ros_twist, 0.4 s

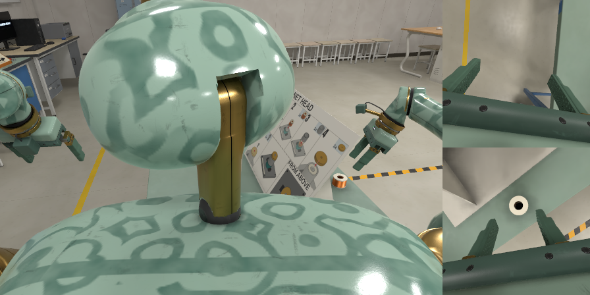R 643 -402 100, 11 43 -90, 97 -25 0, 62. L 507 397 212, 47 2 -88, 4 -100 0, 110. Base. Camera -70 -4 540, 88 0 -48, -1 -100 -2

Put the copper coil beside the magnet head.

right_twist: {linear: {x: 0.007, y: 0.000, z: -0.022}, angular: {x: -0.02, y: 0.01, z: 0.00}}
right_gripper: {position: 0.062}
left_twist: {linear: {x: 0.000, y: 0.000, z: 0.000}, angular: {x: 0.00, y: 0.00, z: 0.00}}
left_gripper: {position: 0.110}
cmd_vel: {linear: {x: 0.000, y: 0.000}, angular: {z: 0.000}}
